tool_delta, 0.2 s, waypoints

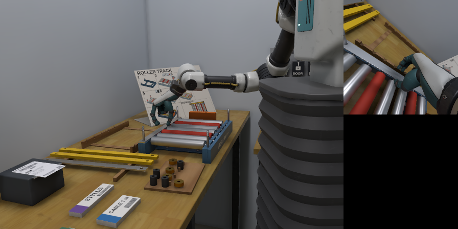R -49 304 1184, -2 100 0, -94 -1 35, 32, tips 15 23 124, 24 71 125, 7 70 125, -10 41 62, -22 39 56. Base. Camera 380, -1 22 97, 100 4 0

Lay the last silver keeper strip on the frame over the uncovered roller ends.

R499509494500500480501t500500500i500500500m500500500r500500502l500500501 B500500500
